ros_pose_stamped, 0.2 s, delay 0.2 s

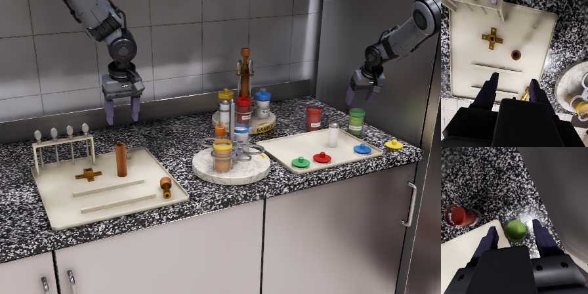R 280 -472 966, 46 -11 -88, -25 -97 0, 66. L 252 375 1041, 21 0 -98, 0 -100 0, 59. Base. Camera -1056 720 1522, 83 -41 -39, -44 -90 1
right_pose: {position: {x: 0.2804, y: -0.4716, z: 0.9659}, orientation: {x: 0.962, y: -0.122, z: 0.241, w: 0.029}}
right_gripper: {position: 0.0664}
left_pose: {position: {x: 0.2519, y: 0.3751, z: 1.0412}, orientation: {x: 0.995, y: -0.001, z: 0.104, w: 0.000}}
left_gripper: {position: 0.0586}
base: {forward: 0.0000, left: 0.0000, turn_left: 0.000}

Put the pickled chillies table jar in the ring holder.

right_pose: {position: {x: 0.2802, y: -0.4692, z: 0.9388}, orientation: {x: 0.962, y: -0.126, z: 0.241, w: 0.030}}
left_pose: {position: {x: 0.2520, y: 0.3750, z: 1.0412}, orientation: {x: 0.995, y: -0.001, z: 0.104, w: 0.000}}
